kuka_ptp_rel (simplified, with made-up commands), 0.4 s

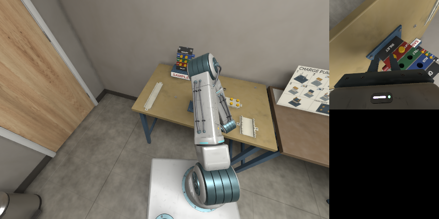R joints -8 62 -40 135 140 76 -100, 509 -131 74, 75 14 -65, 40 69 61, 30. Torso joints 605. Base. Camera -3 153 808, 59 2 -80, 3 -100 0

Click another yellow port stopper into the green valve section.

PTP_REL {A1 11.78, A2 -1.93, A3 1.41, A4 -8.57, A5 -14.21, A6 -6.70, A7 29.68}
GRIP(33.6)
SET_torso({t1 1.1})
